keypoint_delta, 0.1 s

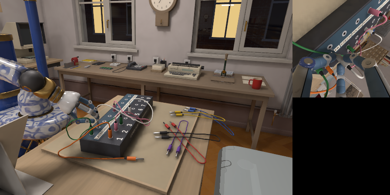R -202 352 694, 73 64 24, 61 -77 18, 16, tips 0 -21 146, 12 6 146, -12 6 146. Base. Camera 478, 0 36 93, 100 -1 0

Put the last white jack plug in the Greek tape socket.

R499500503510489502492512497t500500500i492499496m509499496 B500500500
